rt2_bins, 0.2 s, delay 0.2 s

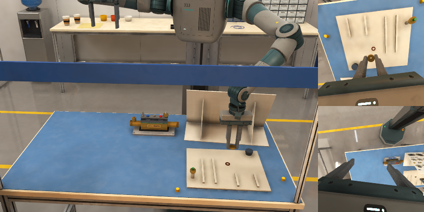R 384 -435 519, 0 0 -100, 0 100 0, 128. L 664 299 96, 1 0 -100, 29 -96 0, 28. Base. Camera 1882 363 889, -85 -28 -45, -32 95 0

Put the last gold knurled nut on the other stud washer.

0 128 128 128 128 128 128 0 129 91 131 128 128 146 211 128 128 128
